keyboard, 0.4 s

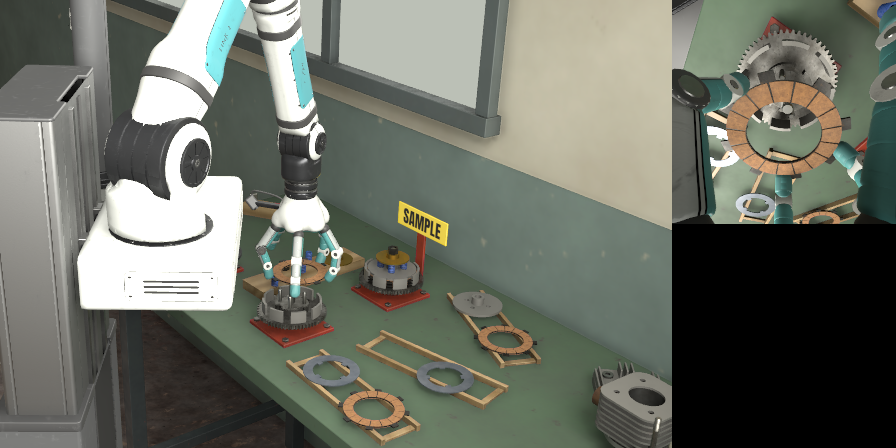R -39 775 1596, 1 100 -1, 96 -1 27, 99, tips 0 -58 147, 103 -33 137, 34 46 147, -34 46 147, -103 -34 137. Base. Camera 904, 1 39 92, 100 -4 0

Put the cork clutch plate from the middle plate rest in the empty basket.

> a7 f6 w4 x15
